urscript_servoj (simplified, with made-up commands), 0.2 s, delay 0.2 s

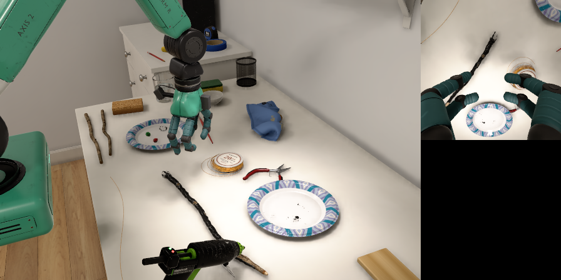R joints -16 37 113 3 31 -32, 486 130 127, -2 2 -100, 69 72 0, 54, tips 18 -41 143, 18 29 131, -18 29 131, -18 -29 131. Torso joints 783. Camera 252 -723 627, 27 83 -49, 94 -34 -6
servoj([-0.2829, 0.6499, 1.9671, 0.0494, 0.5371, -0.5651])
rq_move(145)
set_thumb([0.018, -0.041, 0.143])
set_index([0.018, 0.029, 0.131])
set_middle([-0.018, 0.029, 0.131])
set_ring([-0.018, -0.029, 0.131])
set_torso([0.783])

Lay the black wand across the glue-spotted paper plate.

servoj([-0.3325, 0.6802, 2.0526, 0.1044, 0.4175, -0.2546])
rq_move(183)
set_thumb([0.018, -0.026, 0.131])
set_index([0.018, 0.025, 0.130])
set_middle([-0.018, 0.025, 0.130])
set_ring([-0.018, -0.025, 0.130])
